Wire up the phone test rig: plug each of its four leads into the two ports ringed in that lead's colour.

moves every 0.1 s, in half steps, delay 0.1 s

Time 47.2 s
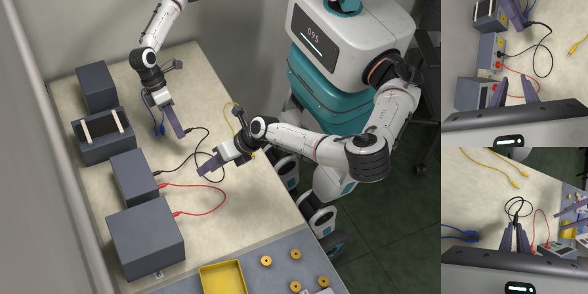C555 R475814481540584464530451419011e479745573 L493807448442582507570545556036e579716398

R533498418460460502500e511540443 L505494529473554513500e511510491
R526498437469468502500e511530447 L505492529472552516500e511512491
R519498457479478500500 L504492528473550518500e511516491
R510498478488490500500 L504492528473550521500e513520490
L504494528471550522500e517528485
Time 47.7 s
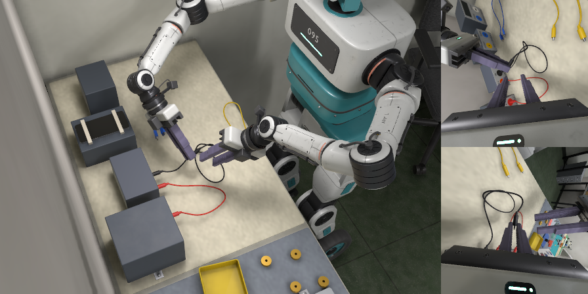C555 R483814461553571454553430452011e481753558 L494805456437576517577564503036e582719395

L503496529472548519500e515536487
L497500527473544518500e508534491
L488512523480534517500e496532498
L480520517488520511500e486528504
L484514509493508504500e488516503
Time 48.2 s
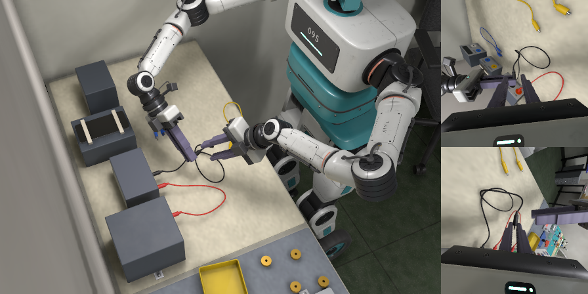C555 R483813461553571453553429454011e481754558 L494806463433569526556571457036e583728393

L495504503498502501500e493506504
hold
hold
hold
hold
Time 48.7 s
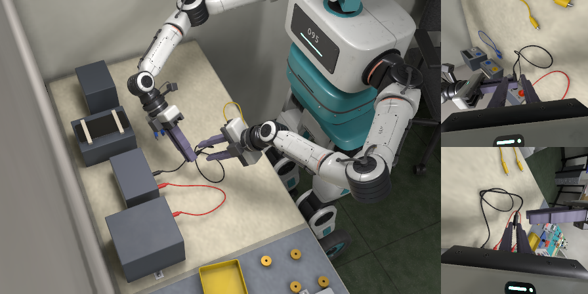C555 R483813461553571453553429453011e481754558 L492807464432569527553571454036e582730394

hold
R500502500 L485514506
L472528512
L472528512
L479520508
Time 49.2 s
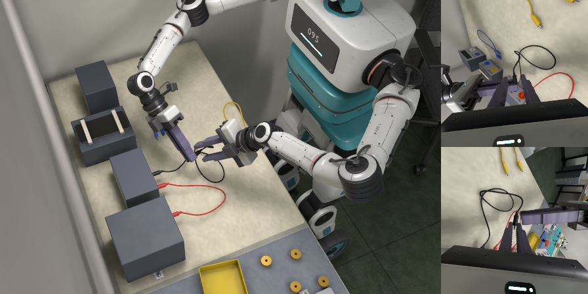C555 R483814461553571453553429453011e481754558 L488811466433569527554571454036e578733395

L489510504
hold
hold
L500500500500500500464
hold
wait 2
